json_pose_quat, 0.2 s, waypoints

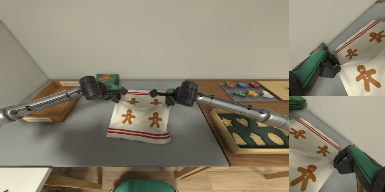R 485 -127 92, 7 0 -100, 99 -9 7, 0, tips 15 45 122, 21 57 126, 4 54 124, -13 51 122, -28 52 109. L 510 149 91, 7 -2 -100, -99 9 -7, 0, tips 17 -44 123, 22 -58 126, 4 -55 124, -13 -51 122, -28 -54 110. Base. Head 0 36. Camera 150 0 482, 71 0 -70, 0 -100 0
{"right": {"position": [0.485, -0.127, 0.092], "rotation": [0.025, 0.738, 0.674, 0.027], "gripper": 0.000, "thumb": [0.015, 0.045, 0.122], "index": [0.021, 0.057, 0.126], "middle": [0.004, 0.054, 0.124], "ring": [-0.013, 0.051, 0.122], "little": [-0.028, 0.052, 0.109]}, "left": {"position": [0.510, 0.149, 0.091], "rotation": [0.019, -0.675, 0.737, -0.028], "gripper": 0.000, "thumb": [0.017, -0.044, 0.123], "index": [0.022, -0.058, 0.126], "middle": [0.004, -0.055, 0.124], "ring": [-0.013, -0.051, 0.122], "little": [-0.028, -0.054, 0.110]}, "base": [0.000, 0.000, 0.000], "head": [-0.001, 0.630]}

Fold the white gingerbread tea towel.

{"right": {"position": [0.484, -0.128, 0.114], "rotation": [0.023, 0.738, 0.674, 0.025], "thumb": [0.018, 0.059, 0.116], "index": [0.020, 0.045, 0.121], "middle": [0.004, 0.051, 0.123], "little": [-0.028, 0.053, 0.109]}, "left": {"position": [0.510, 0.149, 0.113], "rotation": [0.015, -0.675, 0.737, -0.024], "thumb": [0.018, -0.060, 0.115], "index": [0.020, -0.045, 0.121], "middle": [0.005, -0.051, 0.123], "ring": [-0.013, -0.052, 0.122], "little": [-0.028, -0.055, 0.110]}, "base": [0.001, 0.000, 0.000]}
